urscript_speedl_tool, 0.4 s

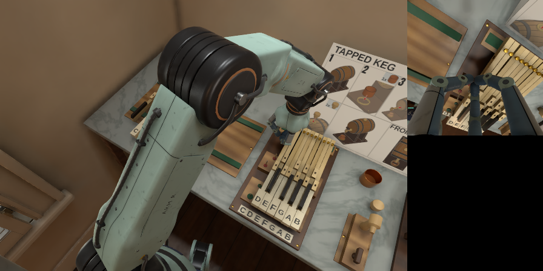R 231 659 426, -1 100 5, 85 4 -53, 2, tips 0 -12 142, 7 4 140, -7 4 140. Base. Camera 743, -2 84 55, 100 2 0

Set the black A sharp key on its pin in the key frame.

speedl(in_tool([0.012, -0.234, 0.005, -0.02, -0.03, 0.02]), a=5)
rq_move(207)
set_thumb([0.000, -0.015, 0.008])
set_index([0.020, 0.012, 0.011])
set_middle([-0.019, 0.012, 0.012])
set_base([0.000, 0.000, 0.000])
